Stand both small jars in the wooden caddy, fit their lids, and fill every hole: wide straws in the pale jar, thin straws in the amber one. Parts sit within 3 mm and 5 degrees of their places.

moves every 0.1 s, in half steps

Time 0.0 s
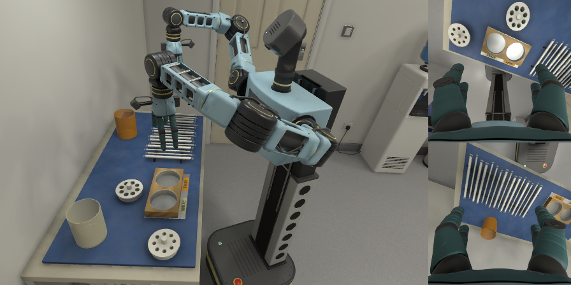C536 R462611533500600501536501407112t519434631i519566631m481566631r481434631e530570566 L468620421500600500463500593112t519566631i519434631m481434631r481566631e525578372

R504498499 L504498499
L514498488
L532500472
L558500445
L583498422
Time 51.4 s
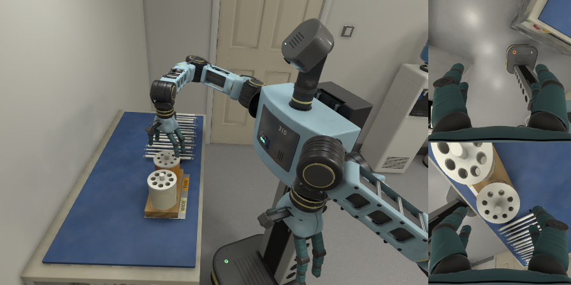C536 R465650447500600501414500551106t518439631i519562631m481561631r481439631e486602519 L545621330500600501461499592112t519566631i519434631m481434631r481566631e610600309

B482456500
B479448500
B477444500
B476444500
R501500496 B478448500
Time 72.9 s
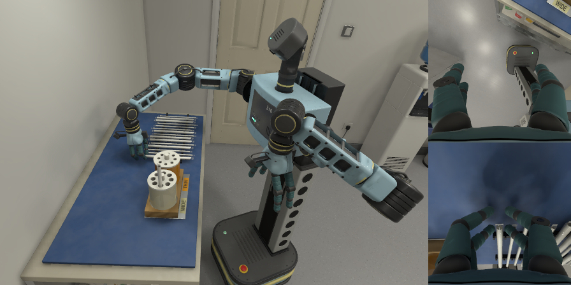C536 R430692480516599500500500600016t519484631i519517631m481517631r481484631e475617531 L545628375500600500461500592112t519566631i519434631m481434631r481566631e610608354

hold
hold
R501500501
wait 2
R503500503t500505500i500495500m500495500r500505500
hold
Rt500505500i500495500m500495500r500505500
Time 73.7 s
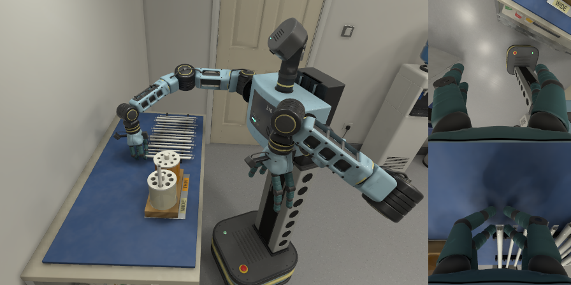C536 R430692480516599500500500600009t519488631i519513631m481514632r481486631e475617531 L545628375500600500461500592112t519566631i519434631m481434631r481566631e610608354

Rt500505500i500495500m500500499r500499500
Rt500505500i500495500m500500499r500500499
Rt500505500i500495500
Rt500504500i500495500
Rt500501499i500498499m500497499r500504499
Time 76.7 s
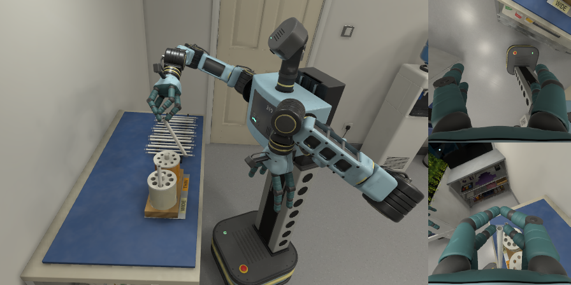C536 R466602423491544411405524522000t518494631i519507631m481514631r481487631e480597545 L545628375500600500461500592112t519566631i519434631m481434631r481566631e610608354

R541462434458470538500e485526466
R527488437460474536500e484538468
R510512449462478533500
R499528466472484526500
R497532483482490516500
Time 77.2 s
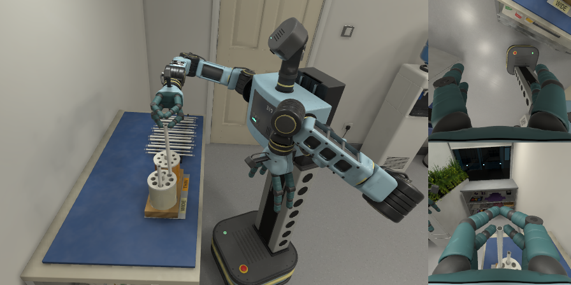C536 R470601411499519402400502501000t518494631i519507631m481514631r481487631e477605540 L545628375500600500461500592112t519566631i519434631m481434631r481566631e610608354

R498522493
hold
hold
hold
hold
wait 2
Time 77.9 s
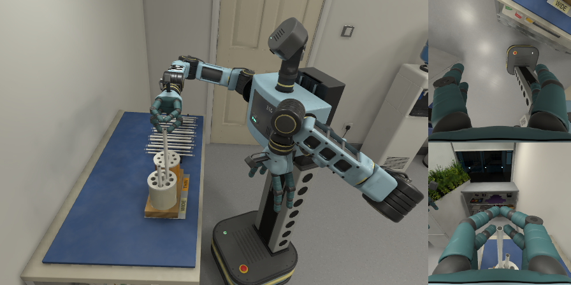C536 R470603410500517401400501500000t518494631i519507631m481514631r481487631e476608539 L545628375500600500461500592112t519566631i519434631m481434631r481566631e610608354

R501498504
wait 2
R501500504
R503500503
R507502501500498503500
R508506500501498504500
R507510498
R504516501
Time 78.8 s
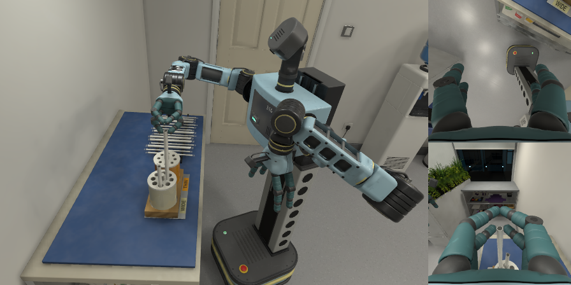C536 R471605409501517402400499499000t518494631i519507631m481514631r481487631e476609539 L545628375500600500461500592112t519566631i519434631m481434631r481566631e610608354

R503520503
R501532504
R500544503
R500562503e499520504
R500580503
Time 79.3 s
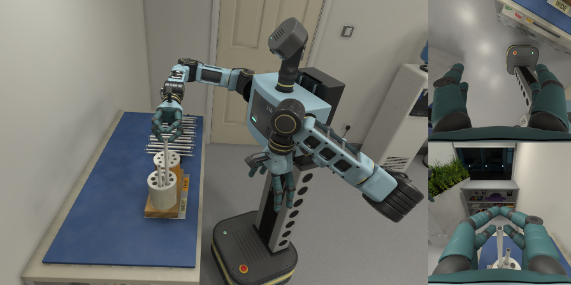C536 R471614410501517402400499499000t518494631i519507631m481514631r481487631e476612539 L545628375500600500461500592112t519566631i519434631m481434631r481566631e610608354

R501592504
R501592504
R501582504
R501566504
R501546504e500518500
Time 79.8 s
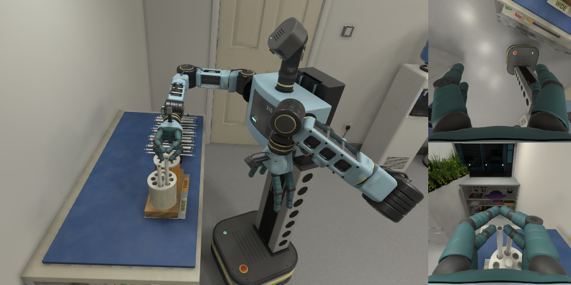C536 R471632410501517401400499499000t518494631i519507631m481514631r481487631e476619540 L545628375500600500461500592112t519566631i519434631m481434631r481566631e610608354

Re500506497
hold
hold
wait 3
Rt500499500i500500499m500497499r500503499
Rt500494500i500505500m500500499r500500499
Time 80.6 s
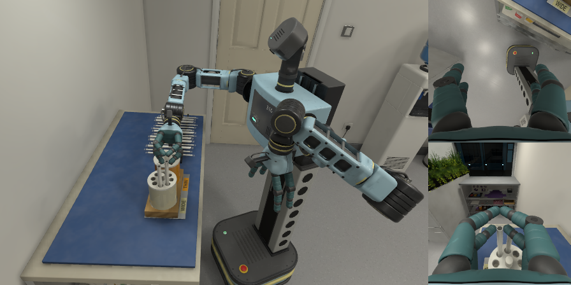C536 R470634410501517402400499499000t518493631i519508630m481514631r481486631e476620540 L545628375500600500461500592112t519566631i519434631m481434631r481566631e610608354

Rt500491500i500508501m500502500r500498500
Rt500492500i500507501r500498500
Rr500498500
R503498506r500499500
R499496521501502499500
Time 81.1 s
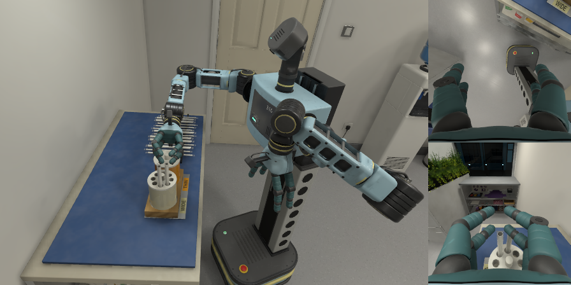C536 R471634410501517402400499499015t519484631i519515631m481515631r481484631e476620540 L545628375500600500461500592112t519566631i519434631m481434631r481566631e610608354

R497496541504506496500
R486506561514512486500e511492549
R476518574524520475500e515492559
R468530583532526467500e517484558
R464536587535530464500e518484556
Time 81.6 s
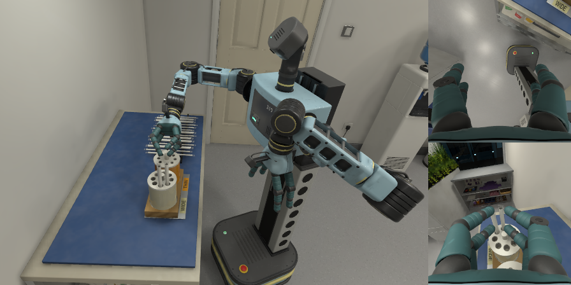C536 R466637424492532405402513512015t519484631i519515631m481515631r481484631e479619551 L545628375500600500461500592112t519566631i519434631m481434631r481566631e610608354

R461538590537532461500e519480549 Le500500500
R459538589539532462500e519480546
R458538587540532461500e516480535
R459538586540532461500e513482527
R458540584539532460500e510484518
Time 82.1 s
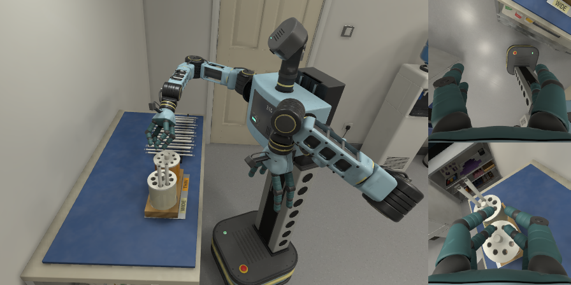C536 R457646443485559421415533541015t519484631i519515631m481515631r481484631e483615560 L545628375500600500461500592112t519566631i519434631m481434631r481566631e610608354

R458542581537534461500
R458544579539534462500
R458546579539536462500
R456548577537536464500
R456550577537538464500
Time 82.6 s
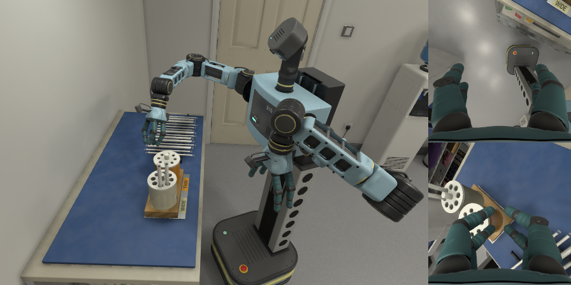C536 R447657461487582444441539570015t519484631i519515631m481516631r481484631e484613562 L545628375500600500461500592112t519566631i519434631m481434631r481566631e610608354

R455554579539538465500
R454560583539538465500
R452564587540536467500e487500473
R451566592540536467500e485500469
R452568593543536469500e482498461
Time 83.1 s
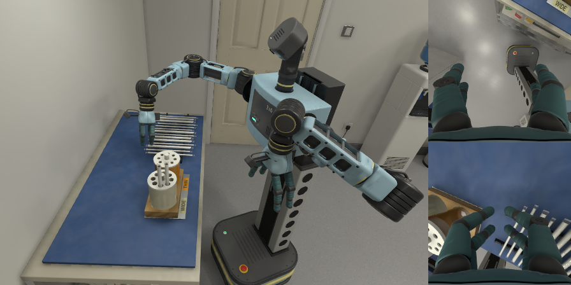C536 R437671480500596471472527592015t519484631i519515631m481516631r481484631e482613558 L545628375500600500461500592112t519566631i519434631m481434631r481566631e610608354

R452570593543536472500
R456566589542534474500
R461562581538530478500
R470550566531522482500
R478538549522516488500
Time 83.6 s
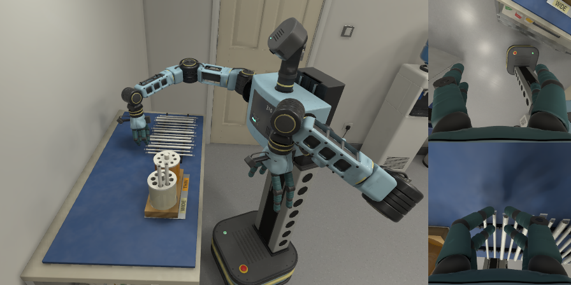C536 R429684498514599496497504600015t519484631i519515631m481516631r481484631e478616550 L545628375500600500461500592112t519566631i519434631m481434631r481566631e610608354

R488520527
R496508513
hold
hold
hold
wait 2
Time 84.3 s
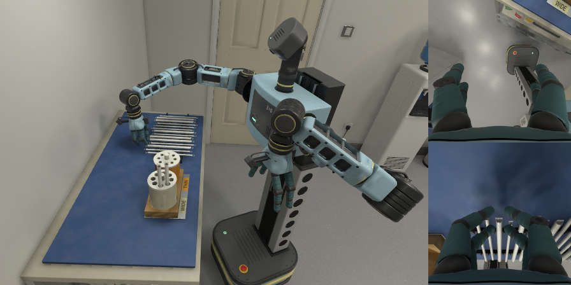C536 R428686500516599500499500600015t519484631i519515631m481516631r481484631e478617548 L545628375500600500461500592112t519566631i519434631m481434631r481566631e610608354

hold
R501500499
hold
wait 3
R504510501
R506520503
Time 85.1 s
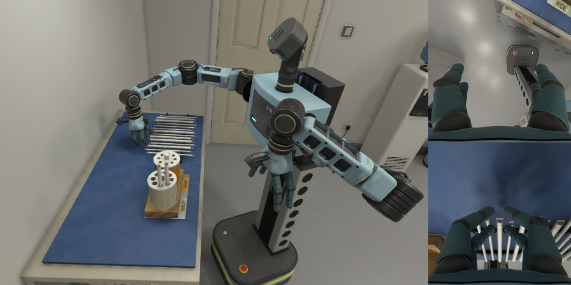C536 R428686500515599500499500600015t519484631i519515631m481516631r481484631e478617547 L545628375500600500461500592112t519566631i519434631m481434631r481566631e610608354

R506522503
R506518503
R504512501
R504510501
R504510501
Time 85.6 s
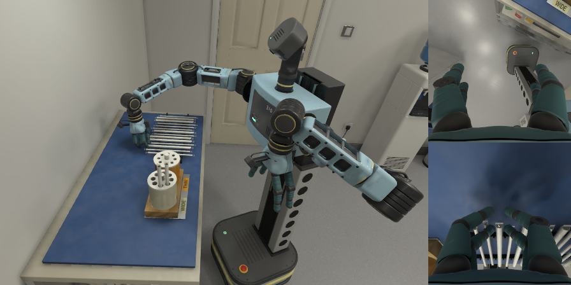C536 R428690500516599500499500600015t519484631i519515631m481516631r481484631e478619547 L545628375500600500461500592112t519566631i519434631m481434631r481566631e610608354

R504508501
R503506503
R501502501
hold
hold
hold
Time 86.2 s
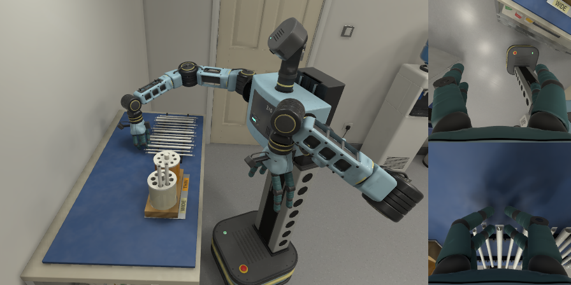C536 R429692500516599500499500600015t519484631i519515631m481516631r481484631e478619547 L545628375500600500461500592112t519566631i519434631m481434631r481566631e610608354

Rt500505500i500494500m500495500r500505500
hold
Rt500505500i500494500m500495500r500505500
Rt500505500i500494500m500500499r500499500
Rt500505500i500494499m500500499
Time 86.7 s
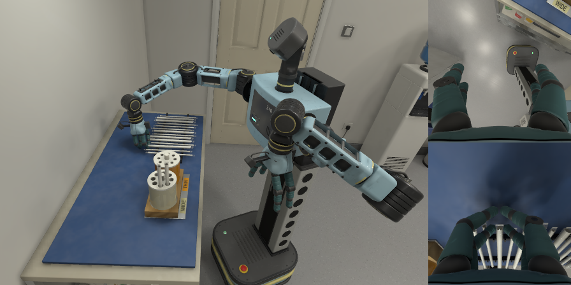C536 R429692500516599500499500600001t518491631i519508631m481514632r481485632e478619547 L545628375500600500461500592112t519566631i519434631m481434631r481566631e610608354

Rt500505500i500495500r500500499
Rt500501500i500497499m500496499r500505499
Rt500501499i500497498m500495499r500506498
Rt500502499i500496498m500494499r500507499
hold
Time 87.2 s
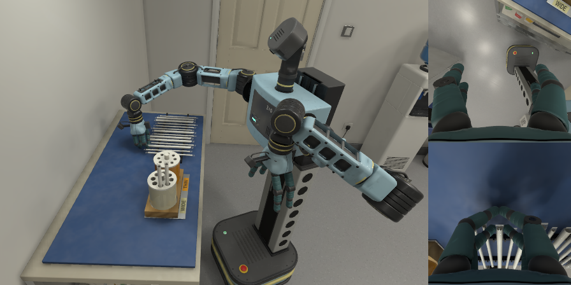C536 R429692500516599500499500600000t518493631i519506631m481513632r481486632e478619547 L545628375500600500461500592112t519566631i519434631m481434631r481566631e610608354

Rt500502499r500506498
Rr500506498
hold
hold
R501476501
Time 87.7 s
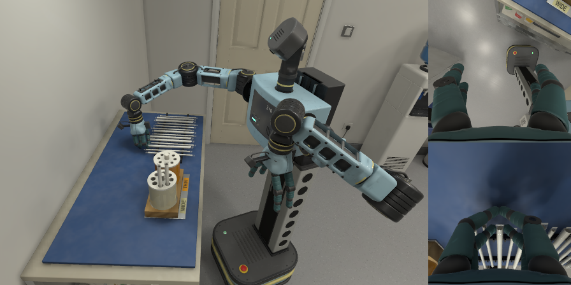C536 R429692500516599500499500600000t518493631i519506631m481513632r481487632e478619547 L545628375500600500461500592112t519566631i519434631m481434631r481566631e610608354

R504452499499498501500
R518422490492488509500
R536402482485474516500e521458556
R552386475478464523500e530456570
R563378469474458527500e534456569
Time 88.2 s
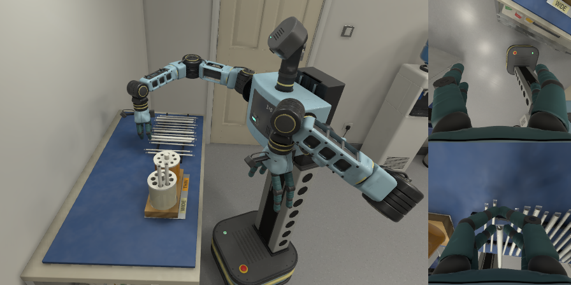C536 R434673496506600492484508598000t518493631i519506631m481513632r481487632e481613556 L545628376500600500461500592112t519566631i519434631m481434631r481566631e610608354

R566376463472454529500
R564374459472452529500
R556376451471452527500
R547378440471452527500
R535384429469454529500
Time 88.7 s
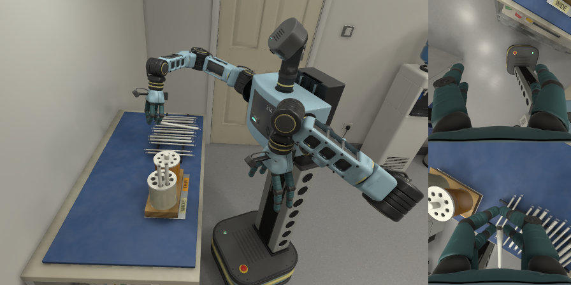C536 R445647485490595471448520583000t518493631i519506631m481513632r481487632e488607567 L545628376500600500461500592112t519566631i519434631m481434631r481566631e610608354

R524390417468456530500
R514398408467460532500
R505402399464462535500e488478472
R495408393463464536500
R486412384463464536500
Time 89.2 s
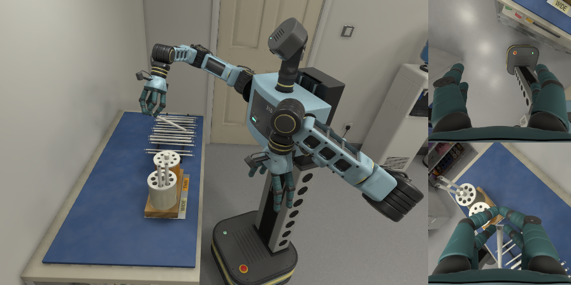C536 R446625463479581445422520559000t518493631i519506631m481513632r481487632e486603562 L545628375500600500461500592112t519566631i519434631m481434631r481566631e609608354

R481416379461464535500
R478420376462464533500
R479426380461464535500
R485434386461464535500e476506435
R492442393461466535500
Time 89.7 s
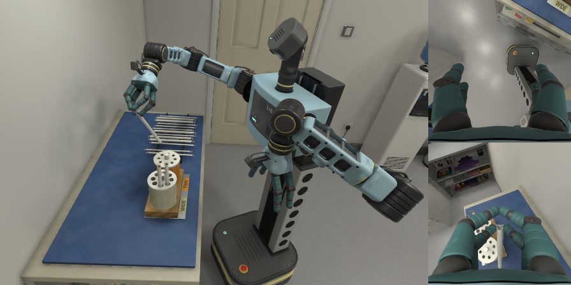C536 R442608437481558421405510530000t518493631i519506631m481513632r481487632e480602548 L545628375500600500461500592112t519566631i519434631m481434631r481566631e610608354

R504448398460468533500
R528458396457470525500
R552468397452470515500
R576486412452472509500
R586502433455476507500e491556480
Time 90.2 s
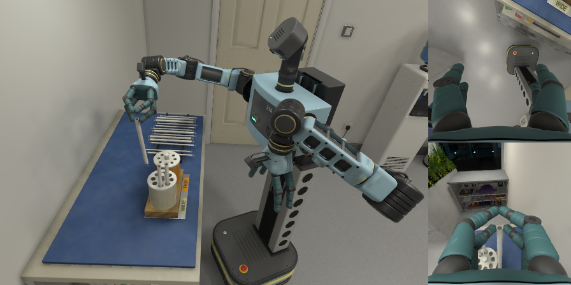C536 R451600414493528404400501507000t518493631i519506631m481513632r481487632e476609537 L545628375500600500461500592112t519566631i519434631m481434631r481566631e610608354

R574516460468482505500e496546493
R549522481479488502500
R525518494489492500500
hold
hold
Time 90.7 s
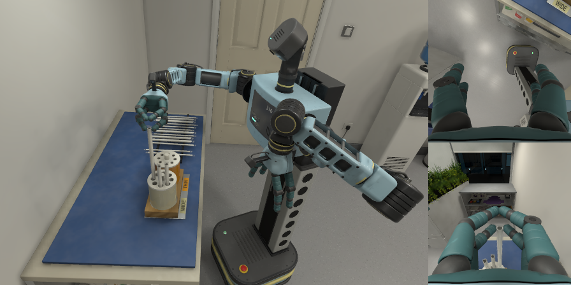C536 R459603410500515401400499500000t518493631i519506631m481513632r481487632e475616536 L545628375500600500461500592112t519566631i519434631m481434631r481566631e610608354

R503500503500500500500
hold
hold
hold
R499502501501500499500
R496504499
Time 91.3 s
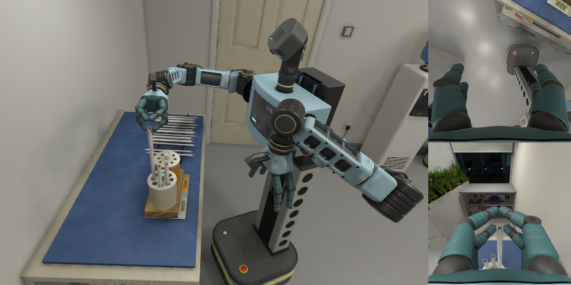C536 R459603410500515401400500500000t518493631i519506631m481513632r481487632e475616536 L545628375500600500461500592112t519566631i519434631m481434631r481566631e610608354

R497508500501500499500
R500512500
R501518501
R503524503
R501538504
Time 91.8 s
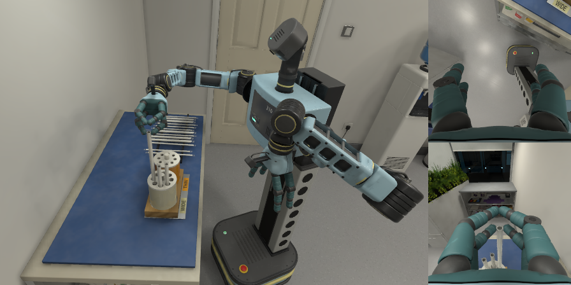C536 R459606409500516401400500500000t518493631i519506631m481513632r481487632e475618536 L545628375500600500461500592112t519566631i519434631m481434631r481566631e610608354

R501552504
R501572504
R503586503
R503592503e504542504
R503588503e506540506
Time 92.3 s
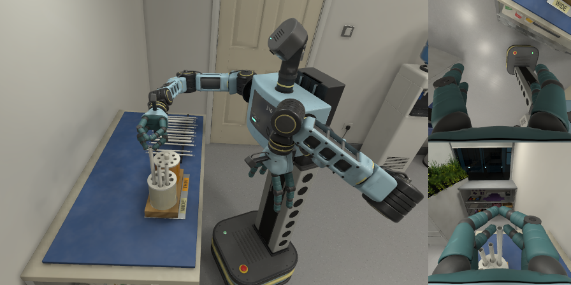C536 R459622410500516401400500500000t518493631i519506631m481513632r481487632e476626537 L545628375500600500461500592112t519566631i519434631m481434631r481566631e610608354

R503572503e506534503
R503556503e506532500
R503532503e504522499
Re503514500
hold
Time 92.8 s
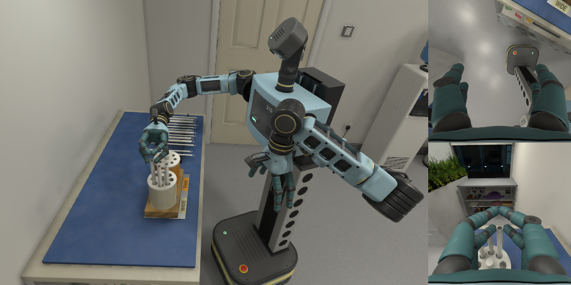C536 R459633410500516401400500500000t518493631i519506631m481513632r481487632e477631538 L545628375500600500461500592112t519566631i519434631m481434631r481566631e610608354

hold
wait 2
Rt500499499i500500499m500496498r500504498
Rt500495500i500505500m500500499r500500499
Rt500492500i500509500m500502499r500498499
Ri500509500r500498499
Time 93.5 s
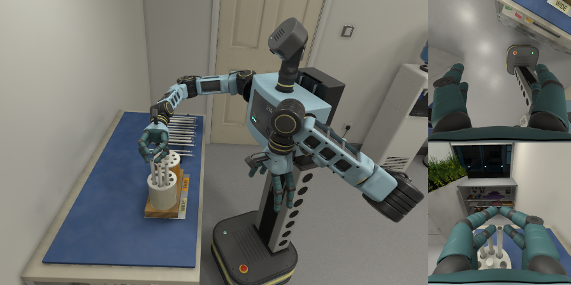C536 R459633410500516401400500500005t519488631i519510631m481515631r481486631e477631538 L545628375500600500461500592112t519566631i519434631m481434631r481566631e610608354

Ri500506500m500502499r500498499
R500500506m500501500r500498500
R499498524504502499500
R497498547507504496500
R490510571515510487500
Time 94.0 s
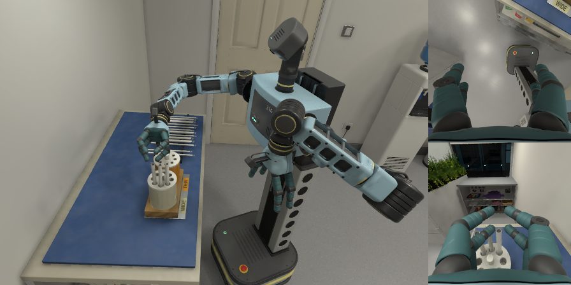C536 R458633413499518402400501501015t519484631i519516631m481516631r481484631e477630541 L545628375500600500461500592112t519566631i519434631m481434631r481566631e610608354

R482524588525518477500
R474536602536524468500
R471544608540526464500r500500501
R467546612543528461500
R467548612543528461500r500501500e524466559
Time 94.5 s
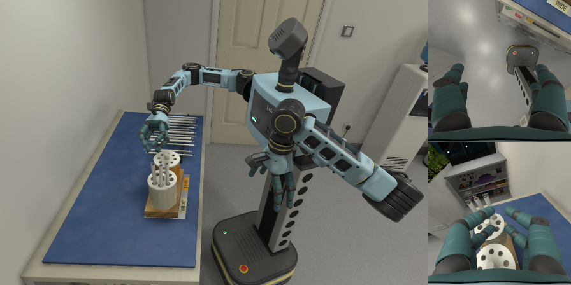C536 R453641434491541409404521519015t519484631i519516631m481516631r481484631e481621556 L545628375500600500461500592112t519566631i519434631m481434631r481566631e610608354

R467546615543528461500
R467546618543528461500
R467544618542530462500
R467542618542532462500
R466542620540536464500
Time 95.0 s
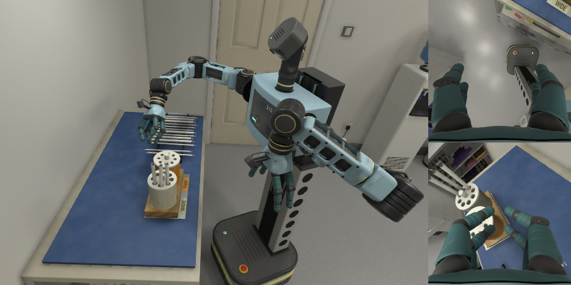C536 R446652459489569428420537548015t519484631i519516631m481516631r481484631e487617567 L545628376500600500461500592112t519566631i519434631m481434631r481566631e610608354

R467542621540536464500
R466542622539536462500
R466544625539536462500e510490513
R466548628539538462500
R466552631540538464500
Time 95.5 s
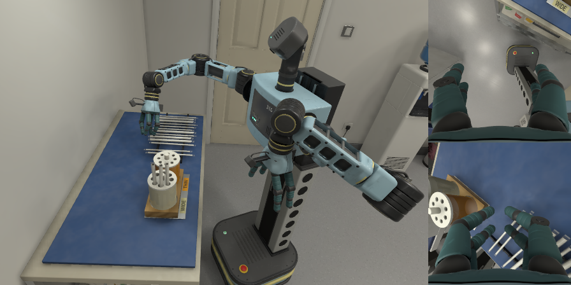C536 R439662486495588452448538577015t519484631i519516631m481516631r481484631e490615571 L545628376500600500461500592112t519566631i519434631m481434631r481566631e610608354

R467556632540538467500
R469560631543538469500
R471564628543538472500
R473564624545538476500
R475564618542536479500e487504482 Le500500500
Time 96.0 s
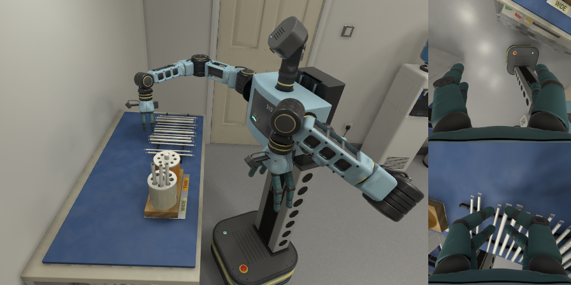C536 R433676514507598480481521596015t519484631i519516631m481516631r481484631e490617571 L545628376500600500461500592112t519566631i519434631m481434631r481566631e610608354

R478560607539532482500e484504479
R483548584532524487500
R490534560524516490500
R495518534514510494500
hold
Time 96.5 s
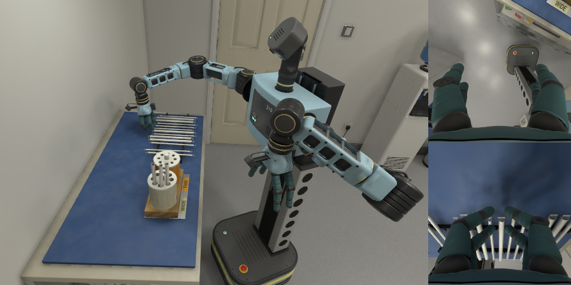C536 R429686532516599499499501600015t519484631i519516631m481516631r481484631e487618568 L545628376500600500461500592112t519566631i519434631m481434631r481566631e610608354

hold
hold
hold
R503510500
R506520500
R506522500
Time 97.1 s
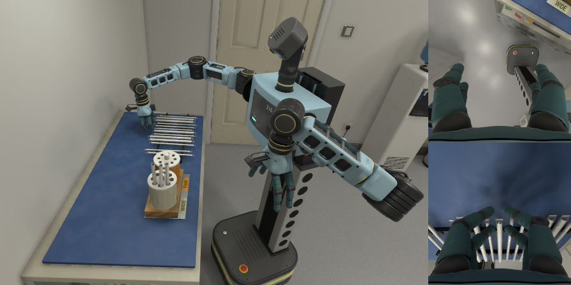C536 R429688532516599500500500600015t519484631i519516631m481516631r481484631e487618567 L545628376500600500461500592112t519566631i519434631m481434631r481566631e610608354

R504518501
R504512501
R504510501
R504510501
R503508500
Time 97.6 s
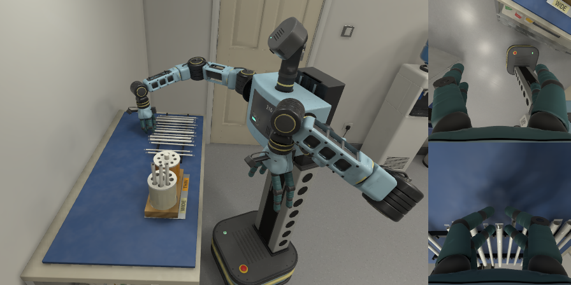C536 R430691533516599500500500600015t519484631i519516631m481516631r481484631e487620567 L545628376500600500461500592112t519566631i519434631m481434631r481566631e610608354

R503506500
hold
hold
hold
Rt500504500i500495500m500495500r500505500
hold
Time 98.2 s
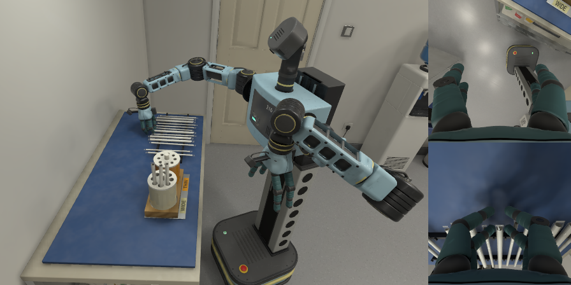C536 R430692532516599500500500600014t519485631i519515631m481516631r481485631e487620567 L545628376500600500461500592112t519566631i519434631m481434631r481566631e610608354

Rt500504500m500495500r500505500
Rt500504500i500495500m500500499r500499500
Rt500504500i500495500m500500499r500500499
Rt500504500i500495500r500500499
Rt500504500i500495500
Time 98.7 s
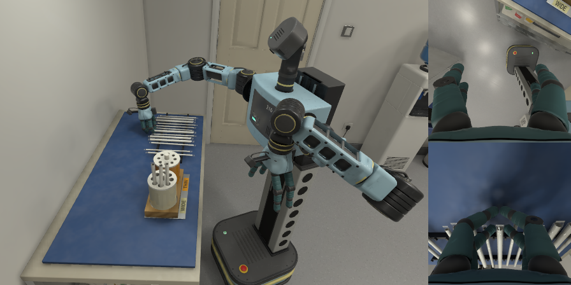C536 R430692532516599500500500600000t518492631i519508631m481515631r481486631e487620567 L545628376500600500461500592112t519566631i519434631m481434631r481566631e610608354

Rt500501500i500499500m500499500r500502500
Rt500501499i500498498m500496499r500504499
hold
Rt500502500i500496499m500495499r500505499
Rt500502500
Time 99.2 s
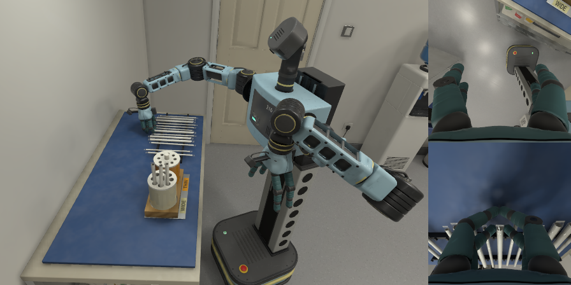C536 R430692532516599500500500600000t518493631i519506630m481514631r481487631e487620567 L545628376500600500461500592112t519566631i519434631m481434631r481566631e610608354

hold
Ri500497499
hold
hold
R501476499
R503452494497498503500
